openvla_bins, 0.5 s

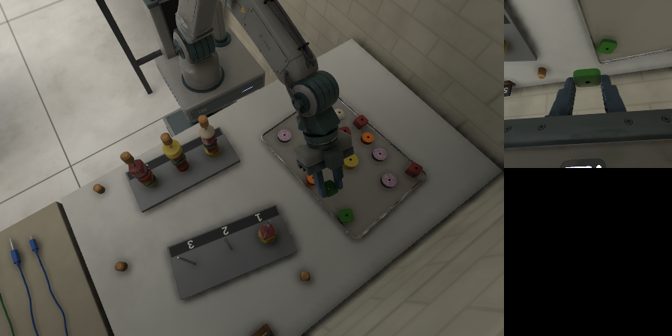R 179 44 620, 28 81 51, 89 -42 17, 33. Base. Camera 712, -1 -40 -92

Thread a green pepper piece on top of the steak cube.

67 144 70 128 133 138 73 128 128 128
